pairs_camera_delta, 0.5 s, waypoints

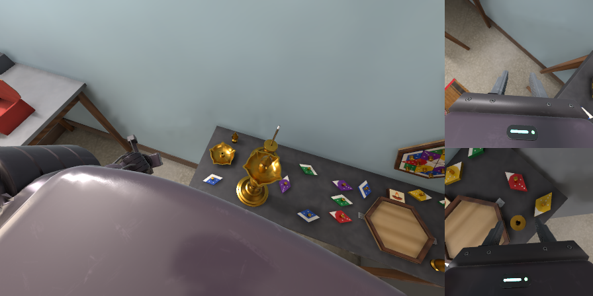R 777 389 610, 41 25 88, 45 78 -43, 65. L -290 53 769, -14 0 99, 96 -25 14, 44. Base. Camera 818, 0 -49 -87

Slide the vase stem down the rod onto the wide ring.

R: position x=+4 y=+1 z=+11 rotation rx=-0.5 ry=+0.1 rz=-0.1 grip=-13 | L: position x=+0 y=+0 z=+0 rotation rx=+0.0 ry=+0.1 rz=+0.0 | base forward=+0 left=+0 turn_left=+0.0
